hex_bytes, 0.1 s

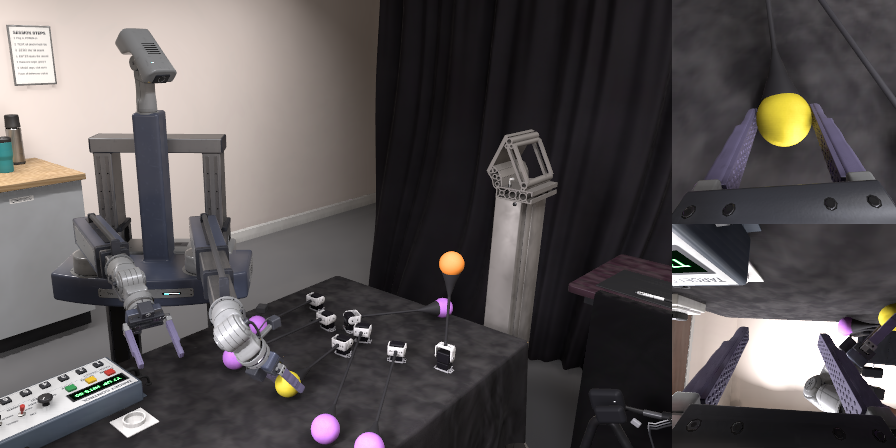R -389 688 1213, 49 47 -74, 84 -1 55, 80. L -101 762 1225, 44 77 45, 80 -11 -60, 58. Camera 793, 0 29 96, 100 -1 0

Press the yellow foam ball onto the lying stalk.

8007FC8008008008000008058028057FF7F7807666
